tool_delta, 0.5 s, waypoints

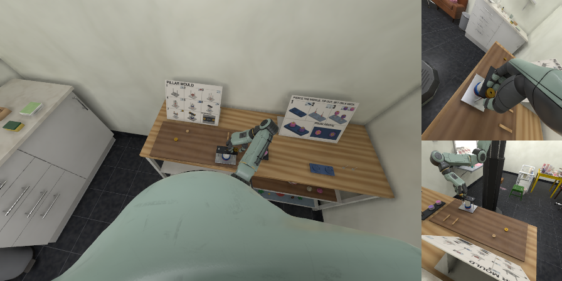R 156 829 438, 0 100 1, -99 0 17, 33, tips 20 30 149, 31 82 150, 8 82 149, -13 49 79. Camera 979, 0 86 52, 100 0 0

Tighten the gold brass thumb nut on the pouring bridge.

R499501500500501479501t500500500i500500500m500500500r500499499
